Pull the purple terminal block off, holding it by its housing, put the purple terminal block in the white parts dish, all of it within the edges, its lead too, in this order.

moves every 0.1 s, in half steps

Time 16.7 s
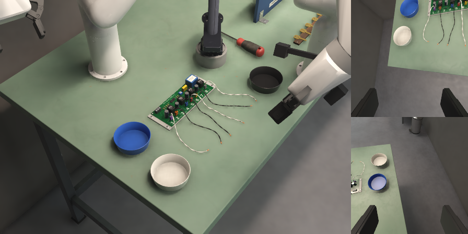C548 R413645434538571441420493440089e481598524 L553666401442582494549540577089e614584503

L500500500500500500460
L484508512504502501460
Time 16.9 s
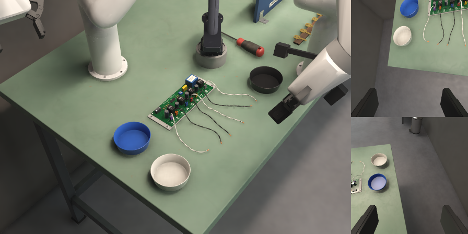C548 R413645435538571441420493440089e481598524 L553666401442581494549540577089e614584503

L460522530512504503460
L434538550519506505500
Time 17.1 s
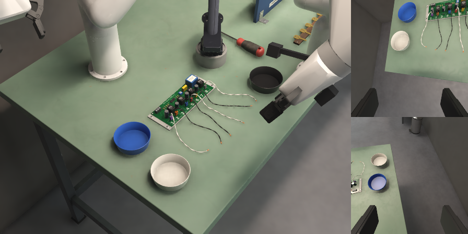C548 R413645435538571441420493440089e481598524 L548669405441581500550537578089e614584502

L424544558525508507500
L418548562530512511500
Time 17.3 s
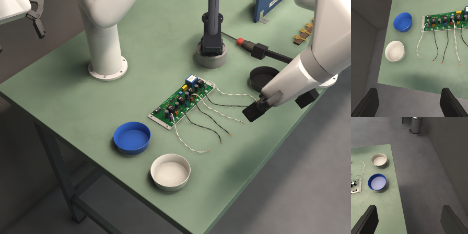C548 R413645434538571441420493440089e481598524 L540673411439579509552530580085e612584499

L418550562534512512460
L421550559536512512460
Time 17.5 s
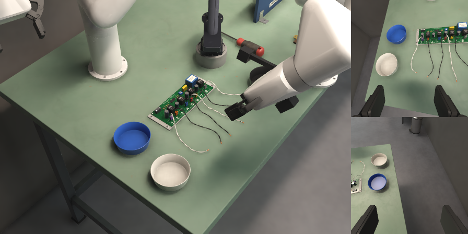C548 R413645434538571441420493440089e481598524 L531679418437574522554523581069e608583493

L419550558536512512460
L421554561536512512460
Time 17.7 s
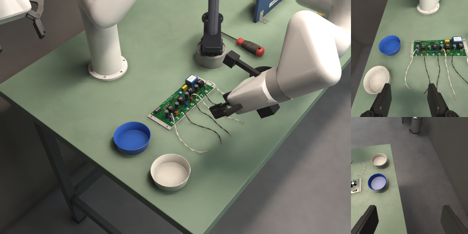C548 R413645435538571441420493440089e482598524 L523684424435568534557514581051e602584486

L421554559534512512463
L424556556530510511500
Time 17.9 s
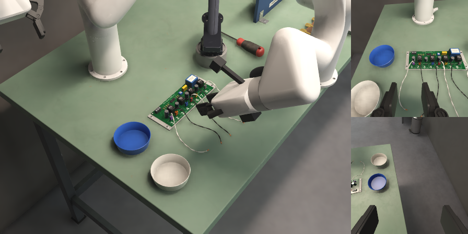C548 R413645434538571441420493440089e482598524 L515690430434561544560507580033e596586479

L429558553525508509500
L439552547519506507500
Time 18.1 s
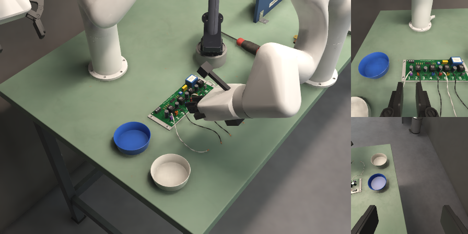C548 R413645434538571441420493440089e482598524 L507696435434555551562502578018e589589473

L455546535512502503500
L472528519
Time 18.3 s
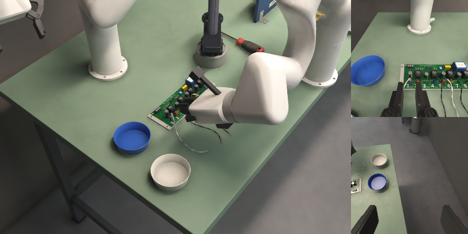C548 R413645434538571441420493440089e482598524 L503700438434553554563500578018e585591469

hold
hold
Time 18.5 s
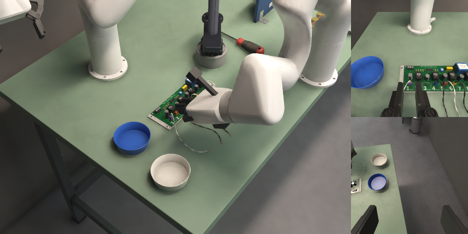C548 R413645435538571441420493440089e481598524 L502701439434553553563500578018e584592468

hold
L498502501
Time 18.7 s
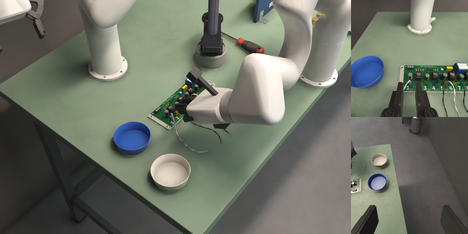C548 R413645435538571441420493440089e481598524 L502701439434553553563500578018e584592468

L484506512
L468512524500502500500
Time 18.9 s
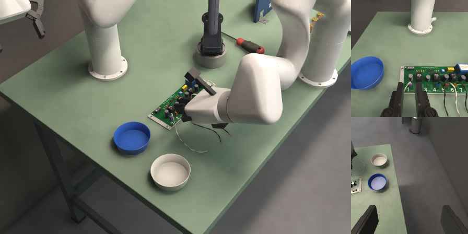C548 R413645435538571441420493440089e481598524 L500701441434553553563500578018e584592468

L460518530
L464524525
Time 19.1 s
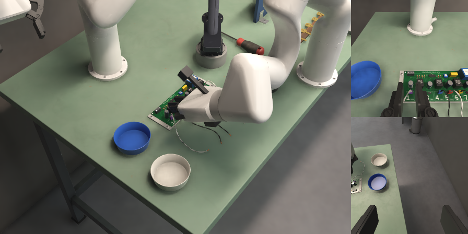C548 R413645434538571441420493440089e481598524 L496703443434553554563500577018e581593468

L474532518
L487538511
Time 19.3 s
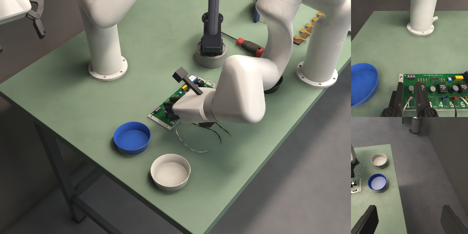C548 R413645434538571441420493440089e481598524 L494707445435553554563500577018e579594467

L499540504
L501536504
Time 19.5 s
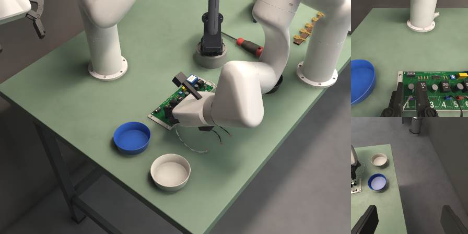C548 R413645435538571441420493440089e481598524 L494711446435553554563500577018e577596465

L502532501
L502528501
